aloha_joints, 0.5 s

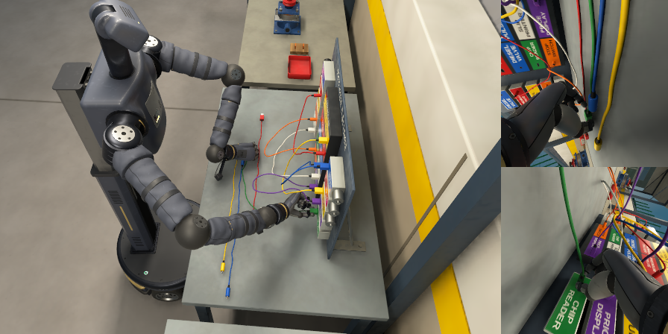R joints 70 49 -109 84 -84 -12 88, 661 -224 75, 90 -7 -44, 5 100 -6, 4, tips 17 34 124, 16 61 126, 6 45 63, -10 43 56, -22 42 51. L joints 71 6 -130 99 25 -109 82, 442 123 12, 20 79 -58, -97 25 0, 16, tips 15 -25 124, 15 -69 125, 6 -43 74, -10 -40 66, -22 -39 59. Torso joints 743. Base. Camera 435 -960 1260, 0 62 -78, 100 -1 0
[1.233, 0.098, -2.266, 1.731, 0.438, -1.903, 1.430, 0.17, 0.015, -0.025, 0.124, 0.015, -0.069, 0.125, 0.006, -0.043, 0.074, -0.010, -0.040, 0.066, -0.022, -0.039, 0.059, 1.230, 0.860, -1.906, 1.464, -1.461, -0.216, 1.540, 0.04, 0.017, 0.034, 0.124, 0.016, 0.061, 0.126, 0.006, 0.045, 0.063, -0.010, 0.043, 0.056, -0.022, 0.042, 0.051, 0.743, 0.000, 0.000, 0.000]

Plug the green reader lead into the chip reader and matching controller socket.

[1.233, 0.097, -2.266, 1.727, 0.438, -1.899, 1.428, 0.06, 0.015, -0.032, 0.124, 0.015, -0.061, 0.125, 0.006, -0.044, 0.074, -0.010, -0.040, 0.066, -0.022, -0.039, 0.059, 1.232, 0.851, -1.904, 1.446, -1.483, -0.215, 1.566, 0.00, 0.019, 0.070, 0.107, 0.023, 0.025, 0.107, 0.006, 0.045, 0.063, -0.010, 0.043, 0.056, -0.021, 0.042, 0.051, 0.743, 0.000, 0.000, 0.000]
